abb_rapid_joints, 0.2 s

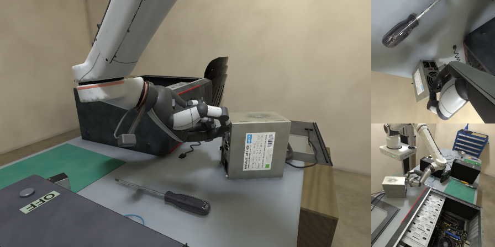R joints -75 59 70 -92 105 -31, 421 464 145, 50 -86 0, 59 34 -73, 0, tips 24 54 154, 27 76 157, 9 61 96, -14 58 86, -30 57 78. Torso joints 491. Camera -50 318 314, 82 46 -33, 49 -87 -1
MoveAbsJ [-75.5,58.9,69.9,-91.5,104.6,-31.2], vmax, fine, tool0;
g_MoveTo 0.0;
Set_thumb [23.8,54.2,154.5];
Set_index [26.7,76.2,156.6];
Set_middle [9.3,61.1,96.5];
Set_ring [-13.7,57.6,86.1];
Set_little [-29.9,57.0,77.5];
Set_torso [491.3];

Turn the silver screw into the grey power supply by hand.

MoveAbsJ [-78.0,59.1,76.0,-104.7,107.3,-8.1], vmax, fine, tool0;
Set_thumb [25.1,59.5,152.2];
Set_index [27.6,70.7,153.7];
Set_middle [9.3,61.1,92.5];
Set_ring [-14.7,58.6,82.1];
Set_little [-29.7,57.7,75.4];
